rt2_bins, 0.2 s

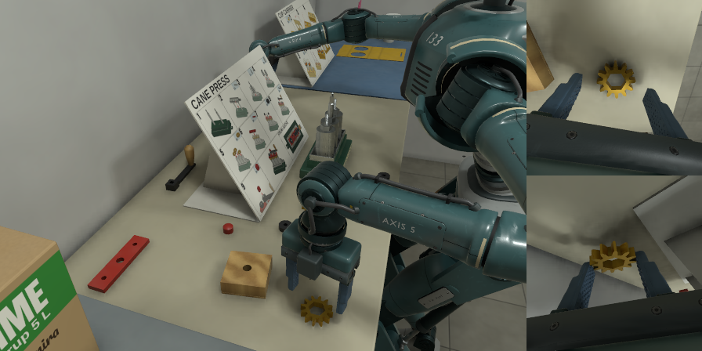R 642 -133 48, 24 52 -82, -91 40 -1, 53. L 237 455 46, 0 0 -100, -97 24 0, 78. Base. Camera 157 903 570, 30 -78 -55, -94 -34 -2

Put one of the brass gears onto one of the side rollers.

0 117 102 136 128 128 129 158 128 128 128 128 128 128 75 128 128 128
